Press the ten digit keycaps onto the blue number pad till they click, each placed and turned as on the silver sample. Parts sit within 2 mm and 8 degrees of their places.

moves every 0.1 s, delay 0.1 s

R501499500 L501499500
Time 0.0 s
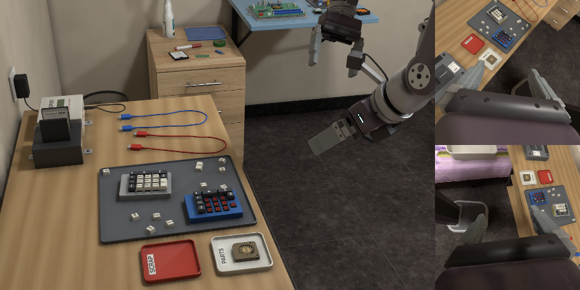C530 R563627555483573434406469489094e588517586 L548623467453573549574503567094e594515449

B504499505
B515495517
B529490533
B541486548
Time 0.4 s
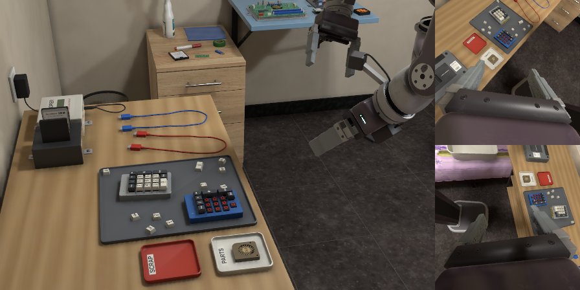C530 R554627552487573433407468483094e579517585 L545622463449573546569503572094e591515449

B551484559
B556483564
B556483564
B552484560
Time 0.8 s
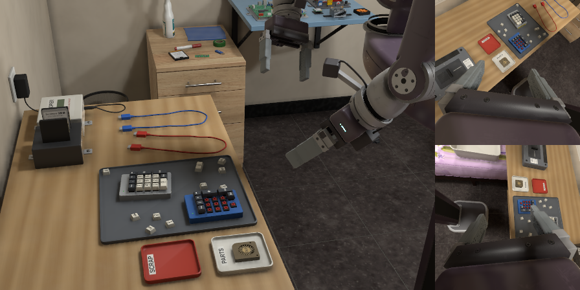C530 R527628544499573432411469468094e545517580 L532623455443573537557503582094e582515448

B544486551
B532490538
B518494521
hold
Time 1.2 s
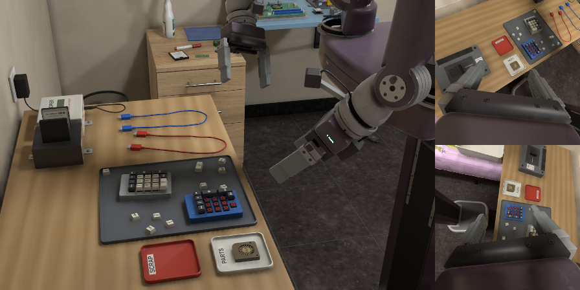C530 R510628535507573432415469457094e524517573 L525623447439573530547502588094e576514447

hold
hold
hold
hold
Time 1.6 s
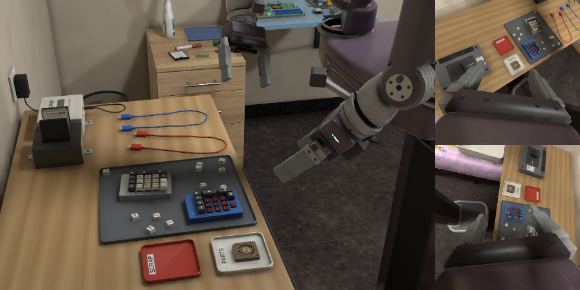C530 R512627535506573432415469458094e524517573 L527623447439573530547503588094e576515447

hold
hold
hold
hold
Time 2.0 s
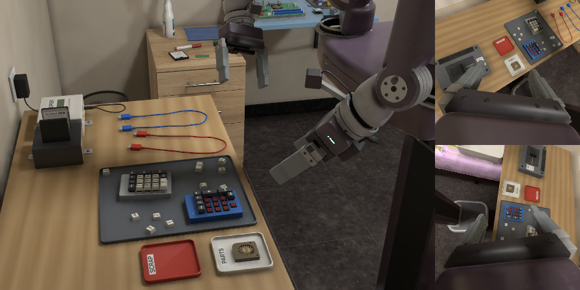C530 R511627535507573432415469458094e524517573 L526623447439573530547503588094e576515447

hold
R496500497503503498460
R491502493507507495460
R485503487511513492464
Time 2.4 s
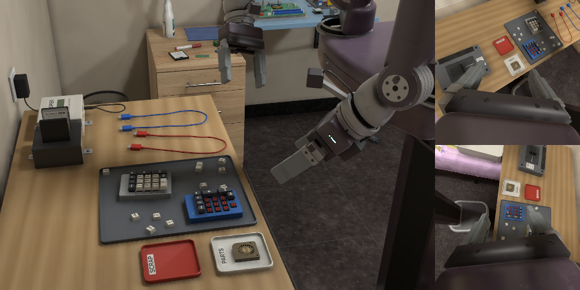C530 R508628533506578437411476462043e524517570 L526623447439573530547503588094e576515447

R479505483514520491500
R474505480516525492500
R472506479515529493500
R471506479512532496500
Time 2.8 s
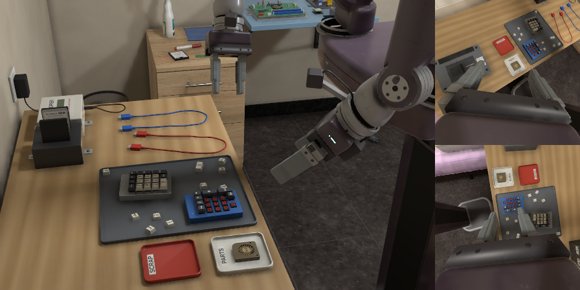C530 R499631525497589454401492489044e525515558 L526623447439573530547503588094e576515447

R470506480510533499500
R469505480507534502500
R469504480503534504500
R470504482500534506500
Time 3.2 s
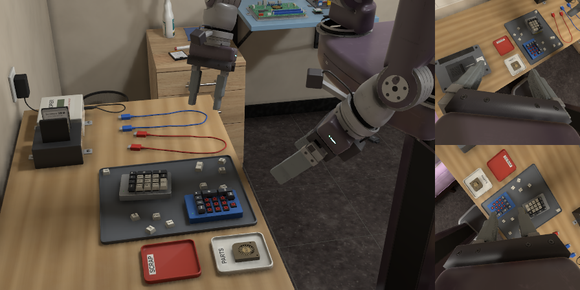C530 R484634515475593471410489542044e525517546 L526623447439573530547503588094e576515447

R471503483497533507500
R475503485494530507500
R477503486492528507500
R476504486491528507500
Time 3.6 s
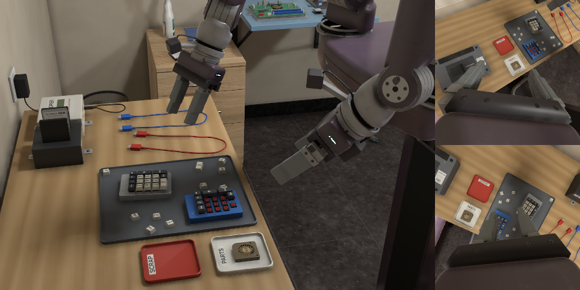C530 R474637508458588478434487574044e534530544 L526623447439573530547503588094e576515447

R474505485489528506500e515543500 Le500500499
R475506485488526505500
R477506487489521505500e500529493 Le500500499
R483504490492515504500e496519493 Le499500498
